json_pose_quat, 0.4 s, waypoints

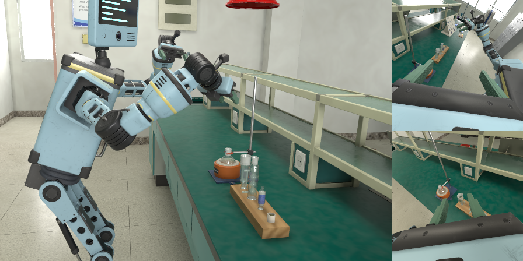R 520 -476 410, 62 57 -54, 70 -71 4, 46. L 416 76 515, 13 -92 -38, -97 -19 15, 110. Base. Camera 173 -1636 592, 20 95 -24, 98 -19 3
{"right": {"position": [0.520, -0.476, 0.410], "rotation": [0.166, -0.808, -0.339, -0.452], "gripper": 0.046}, "left": {"position": [0.416, 0.076, 0.515], "rotation": [0.400, 0.667, -0.493, 0.390], "gripper": 0.110}, "base": [0.000, 0.000, 0.000]}

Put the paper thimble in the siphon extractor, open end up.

{"right": {"position": [0.553, -0.550, 0.289], "rotation": [0.133, -0.846, -0.268, -0.441]}, "left": {"position": [0.415, 0.075, 0.515]}}
